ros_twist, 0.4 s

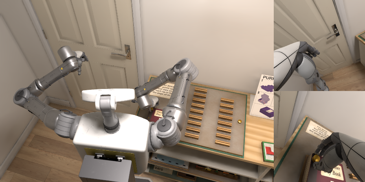R 518 -104 96, 0 0 -100, 93 -38 0, 30, tips 15 28 135, 26 74 136, 7 74 135, -11 44 71. L 585 337 397, 0 0 -100, -100 0 0, 104, tips 9 10 133, 25 -112 135, 7 -113 135, -11 -113 131. Base. Camera -467 -243 1523, 61 14 -78, 15 -99 -6

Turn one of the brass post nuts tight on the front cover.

right_twist: {linear: {x: 0.003, y: -0.003, z: 0.000}, angular: {x: -0.01, y: 0.02, z: 2.02}}
right_gripper: {position: 0.029}
right_thumb: {thumb_x: 0.000, thumb_y: 0.000, thumb_z: 0.000}
right_index: {index_x: 0.000, index_y: 0.000, index_z: 0.000}
right_middle: {middle_x: 0.000, middle_y: 0.000, middle_z: 0.000}
right_ring: {ring_x: 0.000, ring_y: 0.000, ring_z: 0.000}
left_twist: {linear: {x: 0.000, y: -0.001, z: 0.000}, angular: {x: 0.00, y: 0.00, z: 0.00}}
left_gripper: {position: 0.104}
left_thumb: {thumb_x: 0.000, thumb_y: 0.000, thumb_z: 0.000}
left_index: {index_x: 0.000, index_y: 0.000, index_z: 0.000}
left_middle: {middle_x: 0.000, middle_y: 0.000, middle_z: 0.000}
left_ring: {ring_x: 0.000, ring_y: 0.000, ring_z: 0.000}
cmd_vel: {linear: {x: 0.000, y: 0.000}, angular: {z: 0.000}}
